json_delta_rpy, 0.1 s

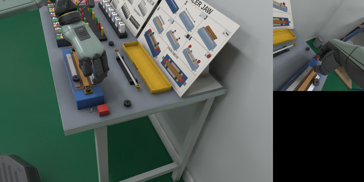R 574 -152 906, 1 0 -100, 18 -98 1, 28, tips 19 32 149, 31 80 150, 8 80 150, -14 48 79. Base. Camera 375 -690 1361, 42 61 -68, 86 -51 7

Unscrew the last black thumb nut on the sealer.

{"arm": {"position": {"x": -6.5, "y": 7.8, "z": -0.2}, "rotation": {"roll": 0.0, "pitch": 0.0, "yaw": -6.0}}}
